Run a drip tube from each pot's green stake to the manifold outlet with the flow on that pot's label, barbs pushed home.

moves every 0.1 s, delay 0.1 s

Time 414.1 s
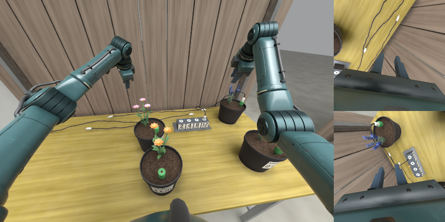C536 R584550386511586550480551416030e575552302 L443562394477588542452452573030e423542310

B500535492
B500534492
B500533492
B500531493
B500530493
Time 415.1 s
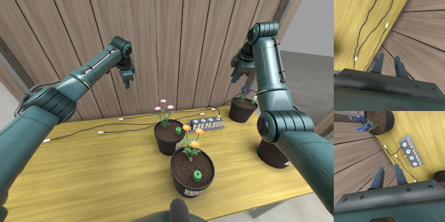C536 R584550386511586550480551416030e575552302 L443562394477588542452452573030e423542310

B500520495
B500518496
B500517496
B500515497
B500513497
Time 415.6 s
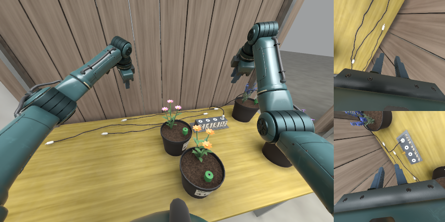C536 R584550386511586550480551416030e575552302 L443562394477588542452452573030e423542310

B500511498
B500509498
B500506498
B500504499
B500503499
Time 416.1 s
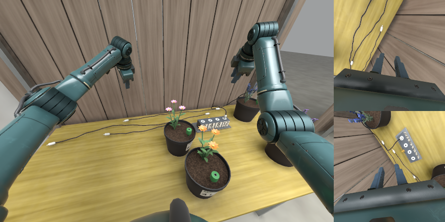C536 R584550386511586550480551416030e575552302 L443562394477588542452452573030e423542310

hold
hold
hold
R501500499499498498500 L498502499499501501500
R502499499498497496500 L494506498497503503500
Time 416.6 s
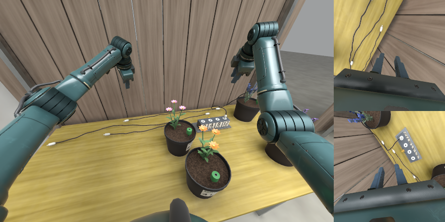C536 R584550386511586549482550416030e575552302 L443562394476588542453452574030e423543310

R504499498497494492500 L488513496495504505500
R505500496495492489500 L484519495493506507500
R505501496494490487500 L481526492492507509500
R504502496493489486500 L479532490491508509500
R504502496493489486500 L478537488490507509500
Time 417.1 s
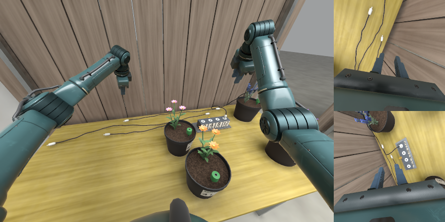C536 R586551384521587544505544410030e576550302 L435574390469589534468457584030e418547308

R503503496493490486500 L478540487489507509500
R502503497492491486500 L478543485489507509500
R501503497492491486500 L477545484489506509500
R501503497493491486500 L476547483489505509500
R501503498493491486500 L477547483489505509500
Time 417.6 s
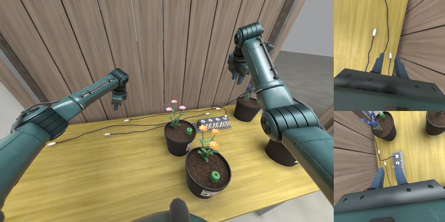C536 R588552382537585537531526409030e576549302 L422597382457588520484471595030e412557305

R501502499492491486500 L477547483490505509500
R500501499493492486500 L478547483490505508500e493515493
R500501499494492487500 L479544483491505508500
R501501500494493488500 L481539484492504508500
R501500500495495491500 L486530488493502506500
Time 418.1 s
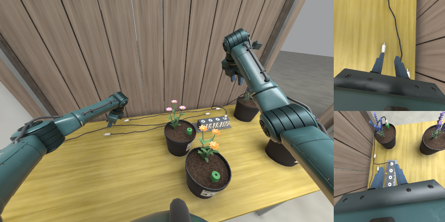C536 R588553382552579533549505413030e576549302 L411621373445583509496487599030e409566301

R500499500497497495500 L490519493496501503500
R500499500499499498500 L496508497498501501500
R500500500500500499500
L501500500
hold
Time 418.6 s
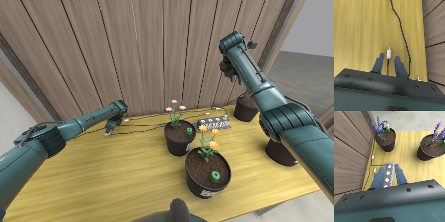C536 R588553382555577533551500414030e575549302 L408626371443582506498492600030e409568300

L500500500
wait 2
L496507501500496501500
L492515502501492501500
L490522502501492500500
L490524503500493500500
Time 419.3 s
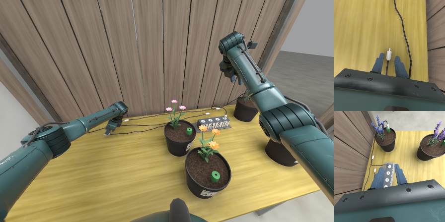C536 R588553382555577533551500414030e575549302 L406632371442581501490491599030e413570301

L493520502500496500500
L497513501
hold
L499503500
hold
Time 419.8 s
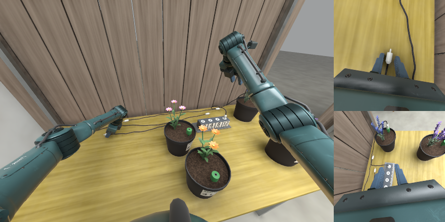C536 R588553382555577533551500414030e575549302 L404637372442581499486491599030e417572303

hold
hold
L499502500500500500470
hold
L499501500
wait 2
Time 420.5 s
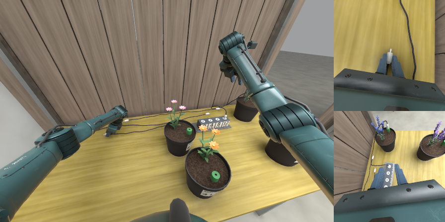C536 R588553382555577533551500414030e575549302 L404637372442581499486491599014e417572302

hold
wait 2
L501495499500500499500
L504488498501499498500
R499499501502499500500 L509479494501498495500
R499499501503498500500 L514474490501498491500
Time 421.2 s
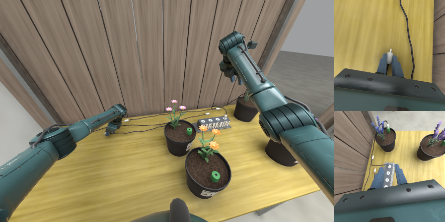C536 R588552382555576534551501414030e576549302 L406633371445583499484491598014e413570301

R500499501504497499500 L517473485502497486500
R499499501504497499500 L520474482502495483500
R499499501504498499500 L521473481502494482500e473491485
R500500501503498499500 L521472481502495481500
R500500500503498500500 L521471481502495481500
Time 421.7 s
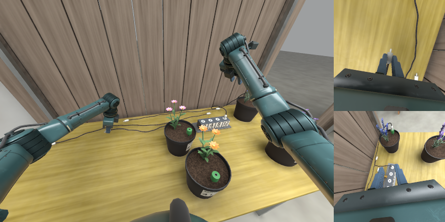C536 R588552382555573541555506417030e578553301 L416618362471596501474492596014e399566294

R499499500502498500500 L522471481502494481500
R499500499502499500500 L523470483502494481500
L523469483502495481500
R500500499501500500500 L522467483502495481500
L522465483502495481500
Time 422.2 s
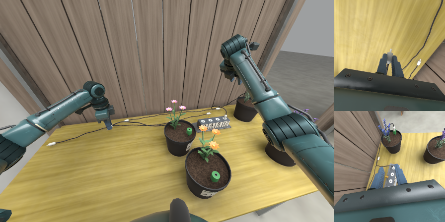C536 R587552382554571545557508418030e580555300 L428601353505600505463498593014e389564286

R499499500 L522465484502495482500
R498499500499500500500 L522464485502495482500
R498499501 L521462485502495481500
R497498501498501500500 L520461484502495481500
R496497502498502500500 L520460485502495481500
